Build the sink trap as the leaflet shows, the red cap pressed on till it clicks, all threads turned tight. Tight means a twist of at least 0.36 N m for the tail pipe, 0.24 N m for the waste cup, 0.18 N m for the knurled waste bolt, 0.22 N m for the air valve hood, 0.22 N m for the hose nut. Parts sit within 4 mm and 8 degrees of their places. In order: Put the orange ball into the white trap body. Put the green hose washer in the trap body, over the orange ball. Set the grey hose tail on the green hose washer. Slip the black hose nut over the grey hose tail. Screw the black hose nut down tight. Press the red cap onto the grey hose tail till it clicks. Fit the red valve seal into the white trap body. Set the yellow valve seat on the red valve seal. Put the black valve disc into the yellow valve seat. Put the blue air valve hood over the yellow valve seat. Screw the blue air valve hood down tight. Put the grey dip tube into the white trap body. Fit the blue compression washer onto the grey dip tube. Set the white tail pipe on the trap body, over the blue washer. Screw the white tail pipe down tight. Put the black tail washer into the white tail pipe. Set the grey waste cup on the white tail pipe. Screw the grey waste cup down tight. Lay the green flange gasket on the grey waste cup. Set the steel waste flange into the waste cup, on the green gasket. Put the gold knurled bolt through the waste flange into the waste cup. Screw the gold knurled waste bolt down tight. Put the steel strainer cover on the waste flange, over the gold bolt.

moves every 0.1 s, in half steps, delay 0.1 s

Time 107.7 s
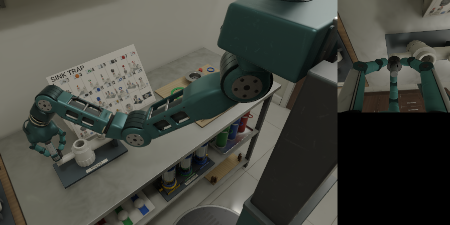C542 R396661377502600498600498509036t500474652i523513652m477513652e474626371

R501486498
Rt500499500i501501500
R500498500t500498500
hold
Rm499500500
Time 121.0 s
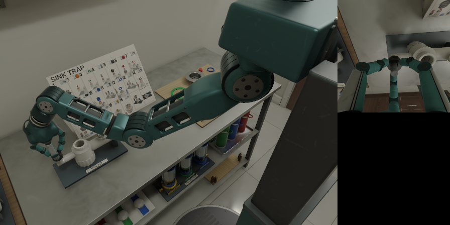C542 R396661377499600500600501509030t500478653i521512653m480511653e475627370

R501488498499478497500t500502499m502499499
R501492498500428500500
R502498501500394500500t500500499
R500498500498382499500t500499500m499500500
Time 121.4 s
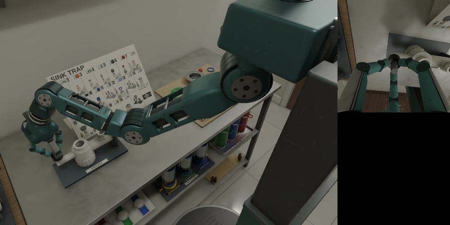C542 R396660377501600501591499542025t500480652i519511653m482510652e473625372

R498500499497384501500
R496500501497390501500i499499499
R498502499499408502500i502501500
R500514500499448502500
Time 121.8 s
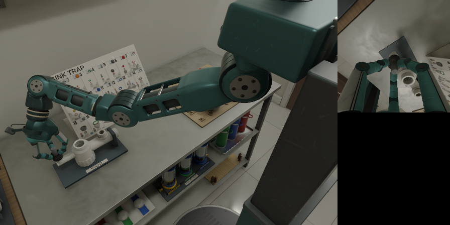C542 R396660377501600501531499595024t500479652i516509652m482511652e466612378

R502522501500494500500
R502522501501542498500i503502502
R502522501501578498500i504502502
R502520501499600497500i504503503
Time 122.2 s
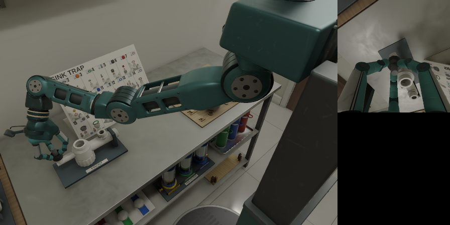C542 R396660377499600501536499593024t500479652i516509650m481511652e465610379

R502520501499614497500i505503503m500500501
R504520499499620497500i505503504
R505520497498622499500i506504504
R503512497498592499500i507504505
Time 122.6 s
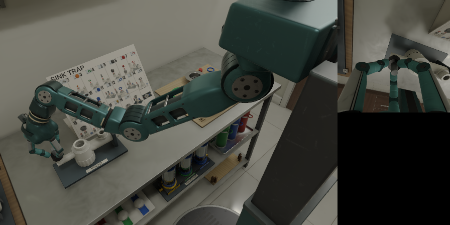C542 R396660377501600501593499538024t500479652i516509650m482511652e472623374

R501500496498546499500
R501496498498482499500i508504505
R502500501500426500500
R501502504499392502500
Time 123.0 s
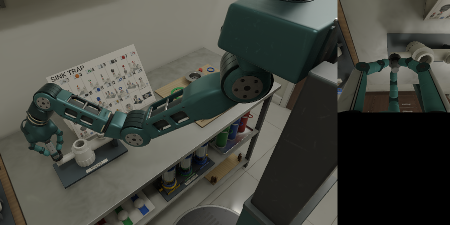C542 R396660377502600500597498524028t500479652i521512654m481511653e473626371

R499498504499382502500i498499498
R499498502499384502500i496498497
R498498499497390501500i496498497
R498504499498410499500
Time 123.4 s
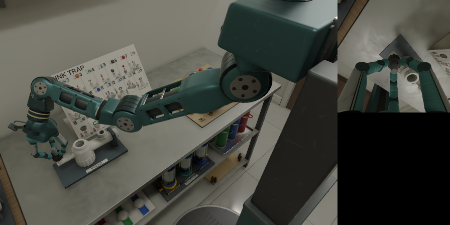C542 R396660377501600501547499588028t500479652i520512653m481511653e468617377

R500516500500450500500
R500522500500498500500
R500520500500548500500
R500518500500580500500
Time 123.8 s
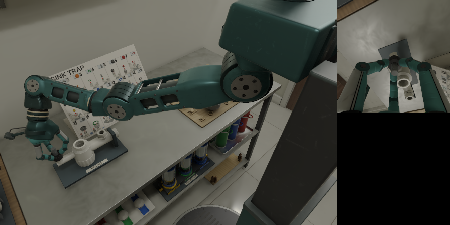C542 R396661377500600501524499597027t500479652i519511652m482511652e463606379

R498516499500602500500
R500514500500614500500
R503514499500622500500i499499501
R503514499500620500500
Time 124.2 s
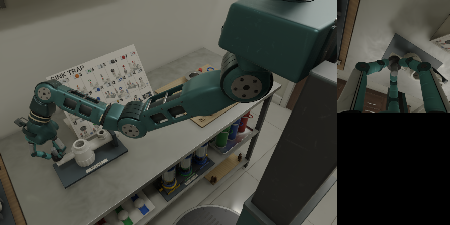C542 R396661377501600501583499555028t500478652i520511652m481511652e471621375

R501504498499588502500i498499501
R501492498
R501490498500476500500
R501494498500420500500i497498499
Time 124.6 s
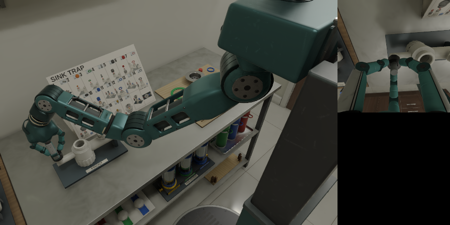C542 R396660377501600500599499512028t500478652i520511654m481511653e474627370

R500498500500390500500i498499499
R499498502499382502500i499499499
R497498501497384501500
R497500501498392499500i500500499
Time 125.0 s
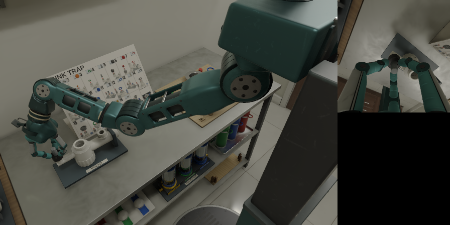C542 R396660377501600501562499579026t500478652i518510653m481511653e470620376

R498504499499414502500
R501516498499456502500
R500522500500504500500
R499518502500550500500i500500501
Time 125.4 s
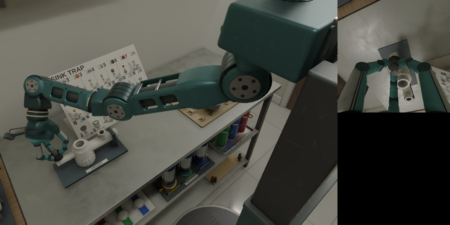C542 R396661377500600501518499598027t500478652i519511652m481511652e463606379

R500518500501580498500
R502518501499600497500
R502520501499612497500
R503518499500620500500i501500501
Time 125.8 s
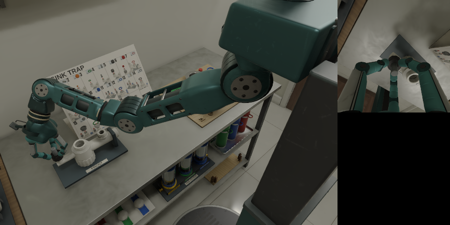C542 R396661377501600501570499572026t500478652i518511652m481511652e469618377

R505518497500622500500
R503510497498590499500
R501496496
R501492496500476500500
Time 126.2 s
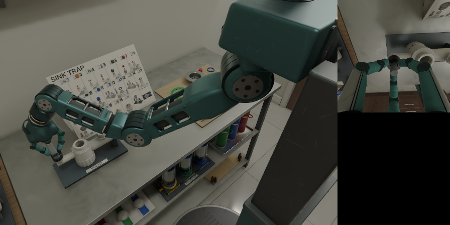C542 R396661377501600500600499510027t500478652i519511652m481511653e474626371

R501494498499420502500
R500498500499390502500
R499498502499382502500
R499498502499386502500
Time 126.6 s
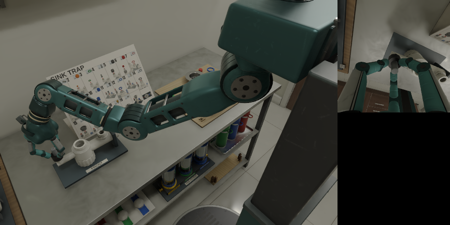C542 R396660377501600501577498564028t500478652i520511653m481511653e472623374

R497498501499392502500
R498500499498414499500
R500498500498454499500
hold
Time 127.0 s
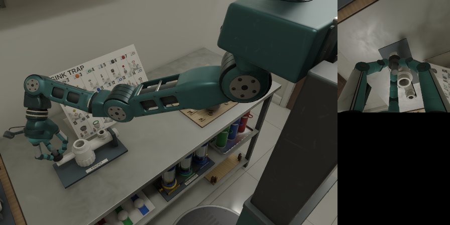C542 R396660377501600500518499598027t500478652i519511653m481511653e464608379

hold
hold
hold
hold
R499502502
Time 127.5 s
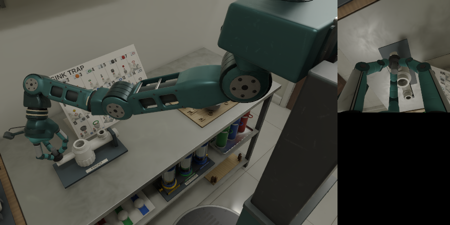C542 R396660377501600500517500599027t500478652i519511653m481511653e463606379

R499502502
hold
hold
R500512500499498502500
R500524500499504502500
